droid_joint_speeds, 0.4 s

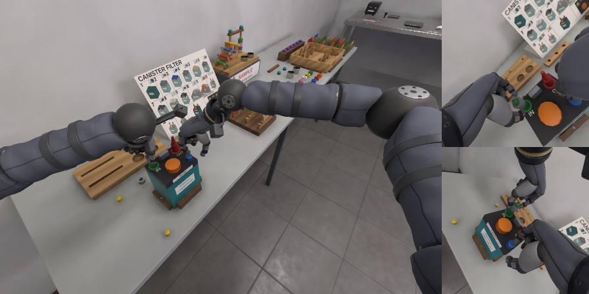R joints 92 25 -97 92 99 -47 -11, 533 30 192, 0 0 -100, 28 96 0, 17, tips 15 24 124, 15 70 125, 7 43 74, -10 40 66, -22 39 60. L joints 74 38 -74 116 44 -109 97, 523 163 201, -1 0 -100, -86 -51 1, 19, tips 15 -23 124, 15 -71 125, 6 -43 74, -10 -40 66, -22 -39 59. Torso joints 768. Base. Head -6 46. Camera 130 -8 621, 69 -7 -72, -10 -99 0

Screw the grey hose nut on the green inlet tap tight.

[0.00, 0.00, 0.00, 0.00, 0.00, 0.00, 0.00, 0.82, 0.000, 0.000, 0.000, 0.000, 0.000, 0.000, 0.000, 0.000, 0.000, 0.000, 0.000, 0.000, 0.000, 0.000, 0.000, 0.00, 0.00, 0.00, 0.00, 0.00, 0.00, 0.00, 0.90, 0.000, -0.020, 0.000, 0.001, 0.017, 0.000, 0.000, 0.000, 0.000, 0.000, 0.000, 0.000, 0.000, 0.000, 0.000, 0.000, 0.000, 0.000, 0.000, 0.00, 0.00]
